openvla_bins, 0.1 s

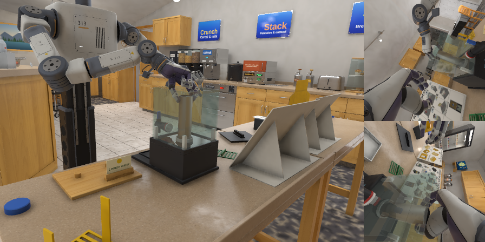R 14 -82 883, 29 89 -36, 87 -8 49, 43, tips 16 15 125, 24 74 126, 7 74 125, -10 43 56, -22 42 51. L 81 -136 1120, 51 77 -39, 10 39 91, 28, tips 15 -25 124, 23 -68 125, 6 -68 125, -10 -40 66, -21 -39 59. Camera 1174, 4 -97 -23

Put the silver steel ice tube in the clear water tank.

128 128 128 128 128 128 126 128 126 128 128 130 128 128 130 128 128 128 128 128 128 128 128 128 128 128 128 128 74 128 128 128 128 128 128 128 128 128 128 128 128 128 128 128
